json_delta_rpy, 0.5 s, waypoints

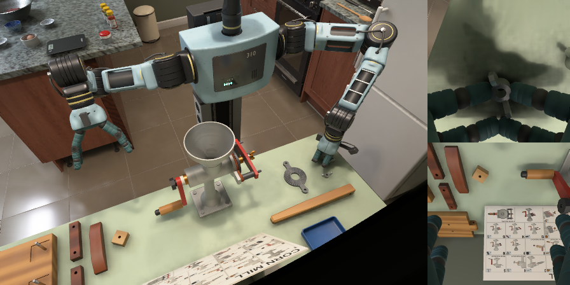R 300 -489 292, 50 0 -87, 0 100 0, 112, tips 19 -66 131, 19 66 131, -19 66 131, -19 -66 131. L 399 220 -3, -1 0 -100, 49 -87 0, 10, tips 19 15 108, 19 -12 108, -19 -6 107, -19 6 107. Base. Camera 828 -359 832, -62 21 -76, 38 92 -5

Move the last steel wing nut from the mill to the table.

{"right": {"position": {"x": -0.3, "y": -0.2, "z": 0.0}, "thumb": {"thumb_x": 0.0, "thumb_y": 0.1, "thumb_z": 0.0}, "index": {"index_x": 0.0, "index_y": -0.2, "index_z": 0.1}, "middle": {"middle_x": 0.0, "middle_y": -0.1, "middle_z": 0.1}, "ring": {"ring_x": 0.0, "ring_y": 0.1, "ring_z": 0.0}}, "left": {"position": {"x": -0.2, "y": -0.6, "z": -6.2}, "rotation": {"roll": 0.0, "pitch": -0.4, "yaw": -0.1}, "grip": 0.26, "thumb": {"thumb_x": 0.0, "thumb_y": 10.5, "thumb_z": 0.1}, "index": {"index_x": 0.0, "index_y": -11.7, "index_z": 0.3}, "middle": {"middle_x": 0.0, "middle_y": -14.7, "middle_z": 0.6}, "ring": {"ring_x": 0.0, "ring_y": 14.7, "ring_z": 0.6}}, "base": {"forward": -0.1, "left": 0.0, "turn_left": 0.0}}
